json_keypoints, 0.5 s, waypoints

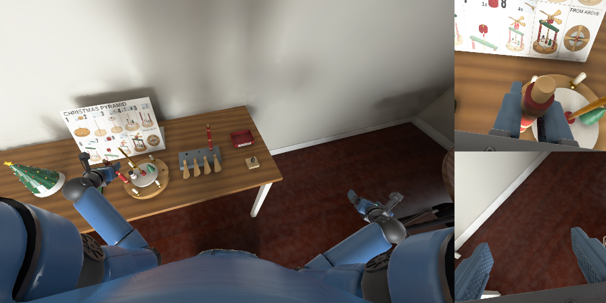R 393 -566 113, 68 -35 -64, -45 -89 0, 94. L 466 527 169, 75 16 -64, 22 -98 0, 22. Base. Head 3 54. Camera 103 4 826, 58 3 -81, 5 -100 0
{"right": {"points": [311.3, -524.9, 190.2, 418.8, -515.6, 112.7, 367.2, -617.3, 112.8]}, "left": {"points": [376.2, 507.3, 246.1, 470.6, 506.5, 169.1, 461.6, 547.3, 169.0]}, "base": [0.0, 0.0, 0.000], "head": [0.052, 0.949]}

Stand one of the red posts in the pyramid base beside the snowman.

{"right": {"points": [311.2, -524.9, 190.2, 418.7, -515.6, 112.8, 367.2, -617.2, 112.9]}, "left": {"points": [376.4, 506.5, 239.5, 472.1, 500.1, 162.4, 460.5, 552.6, 162.4]}}
